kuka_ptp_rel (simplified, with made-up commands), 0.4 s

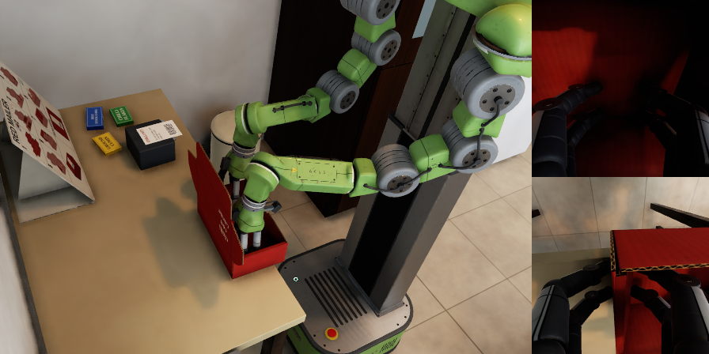R joints -9 -28 57 72 38 -107 -45, 470 -117 32, 21 9 -97, 1 100 10, 21, tips 18 -16 144, 18 21 146, -18 19 145, -18 -16 144. L joints -23 -10 57 48 27 -101 -38, 524 30 22, 21 -1 -98, 4 100 0, 41, tips 18 28 146, 18 -29 146, -18 -28 147, -18 28 146. Torso joints 782. Base. Camera 937 716 1062, -41 -59 -70, -87 47 11

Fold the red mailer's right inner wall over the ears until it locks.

R: PTP_REL {A1 6.57, A2 -0.90, A3 0.02, A4 0.45, A5 9.17, A6 0.54, A7 -6.91}
R: GRIP(0.0)
R: SET_thumb({thumb_x 0.0, thumb_y 2.3, thumb_z -0.7})
R: SET_index({index_x 0.0, index_y -7.0, index_z -2.9})
R: SET_middle({middle_x 0.0, middle_y -5.9, middle_z -3.6})
R: SET_ring({ring_x 0.0, ring_y 4.2, ring_z -1.5})
L: PTP_REL {A1 0.02, A2 -0.12, A3 0.06, A4 0.10, A5 0.02, A6 -0.01, A7 -0.02}
L: GRIP(50.7)
